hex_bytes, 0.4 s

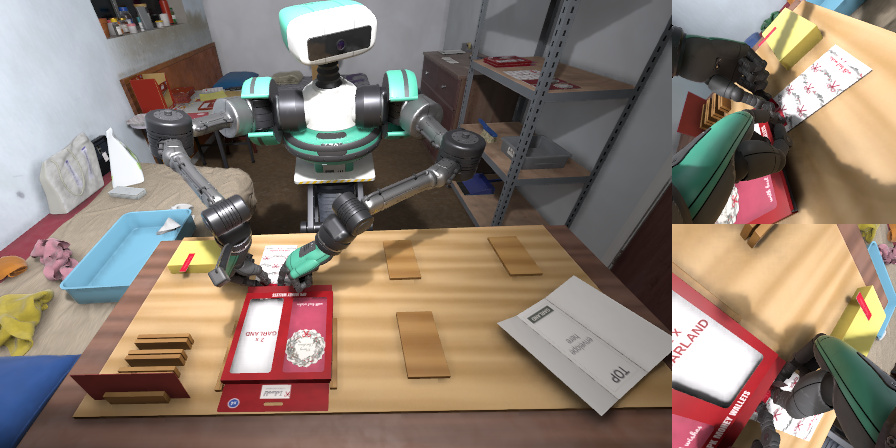R -191 510 468, 51 83 24, -86 49 13, 0, tips 16 36 124, 18 55 126, 6 45 63, -11 43 56, -22 42 51. L -86 519 455, 2 100 -7, 100 -2 0, 0, tips 33 -78 94, 29 -112 121, 5 -41 64, -10 -38 59, -22 -37 55. Base. Camera 542, -3 60 80, 100 5 0

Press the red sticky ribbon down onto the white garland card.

7FE8127E8800800800EC87F97F08007D48657F88007F784C8027EA84C8087EC839800800800800800800FFF800800800800812803800800800800800800800800800800800800
